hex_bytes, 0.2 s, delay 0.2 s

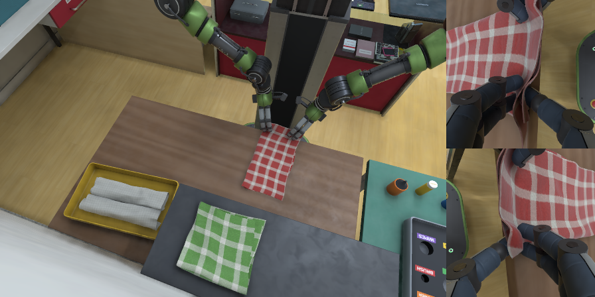R 152 880 576, 13 73 -67, -26 -63 -74, 0, tips 0 -10 147, 12 5 148, -12 6 148. L 248 879 541, -58 71 -40, 28 64 72, 0, tips 0 6 146, 12 -6 147, -12 -5 148. Base. Camera 902, -2 88 48, 100 2 0

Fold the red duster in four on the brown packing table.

81987A7CB8327F582FFFF80080080080080080080080080081277B7D37D27FD7CDFFF800800800800800800800800800800800800
